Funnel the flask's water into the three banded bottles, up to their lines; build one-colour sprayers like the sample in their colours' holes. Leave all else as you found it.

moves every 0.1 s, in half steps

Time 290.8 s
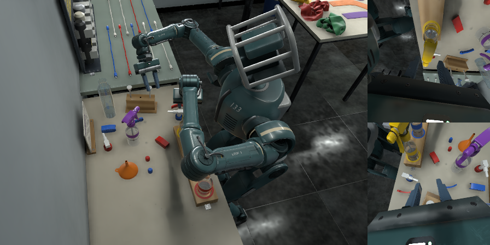C551 R479728480528580447420489441038e520699560 L517717443500594535400500500045e523675350

R459510568553472518500
R463506560547476517500
R476504540531482511500
R491504516
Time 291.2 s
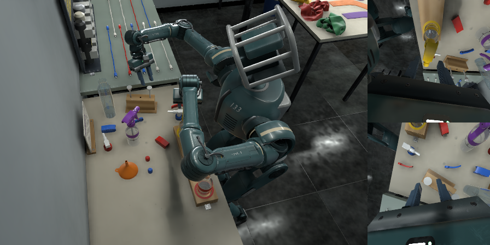C551 R473729490524594475429499430038e512697555 L517717443500594535400500500045e523675350

R499504503503498501500
R502502499
hold
hold
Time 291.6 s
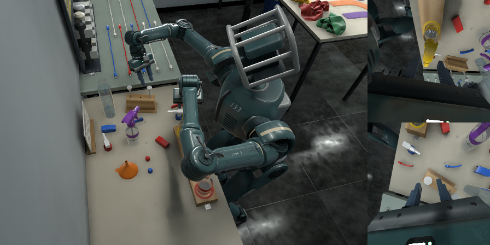C551 R472729491524594476430500429038e512697555 L517717443500594535400500500045e523675350

hold
hold
hold
R500502500
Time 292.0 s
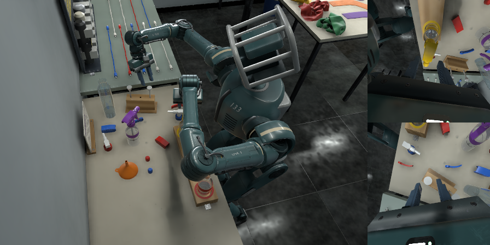C551 R473729491524594476430500429038e512697555 L517717443500594535400500500045e523675350

hold
hold
hold
hold
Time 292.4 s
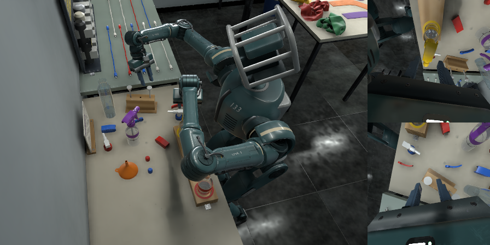C551 R473730491524594476430500429038e512697555 L517717443500594535400500500045e523675350

hold
hold
hold
R506520498
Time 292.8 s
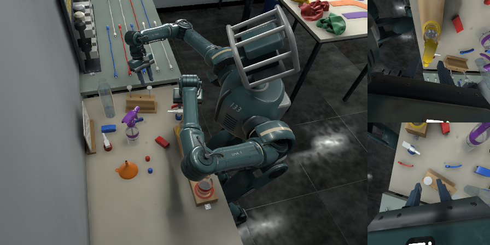C551 R473730491524594476430499429038e512697555 L517717443500594535400500500045e523675350

R511538495
R509542496502498499500
R505532497
R502518496500500500500
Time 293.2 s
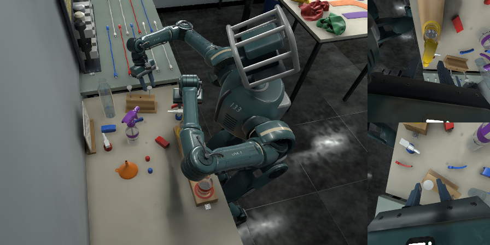C551 R474738490525594477430500428038e513699556 L517717443500594535400500500045e523675350

hold
hold
hold
hold
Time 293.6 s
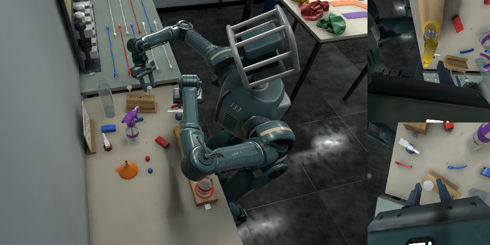C551 R474738489524594476430500429038e513700556 L517717443500594535400500500045e523675350

hold
R499498503
hold
hold
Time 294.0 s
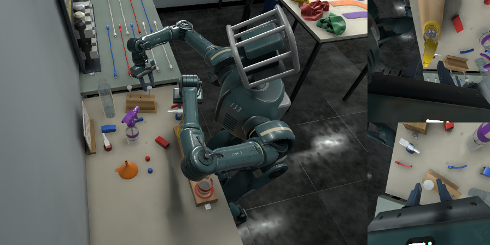C551 R474738490524594476430500429038e513699556 L517717443500594535400500500045e523675350

hold
hold
R500500500500500500482
hold
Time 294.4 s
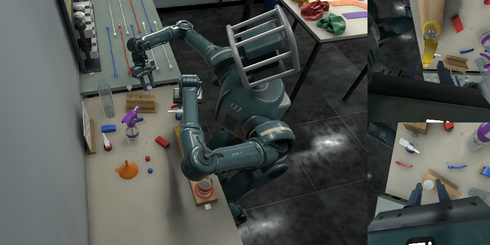C551 R474738490524594476430500429029e513699556 L517717443500594535400500500045e523675350

hold
hold
hold
hold
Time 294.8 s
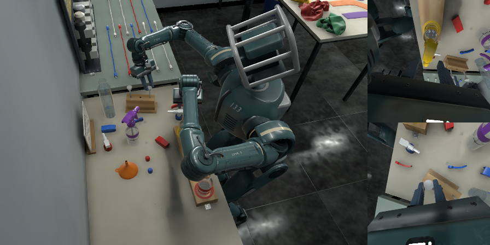C551 R474738490524594476430500429023e513699556 L517717443500594535400500500045e523675350

R500500500500500500497
hold
R500500500500500500497
R500500500500500500497
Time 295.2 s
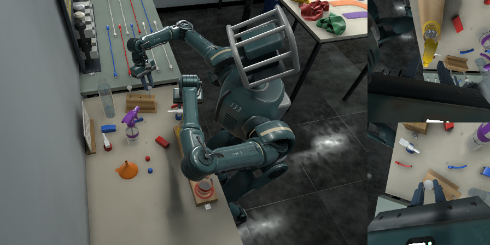C551 R474738490524594476430500429023e513699556 L517717443500594535400500500045e523675350

hold
hold
hold
hold
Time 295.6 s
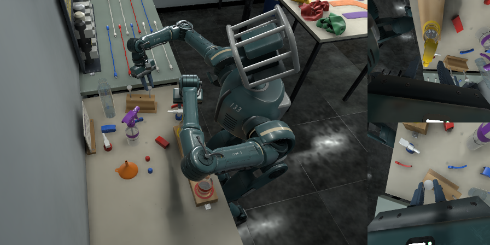C551 R474738490524594476430500429023e513699556 L517717443500594535400500500045e523675350

hold
hold
hold
R500486500500500500496 L494502484
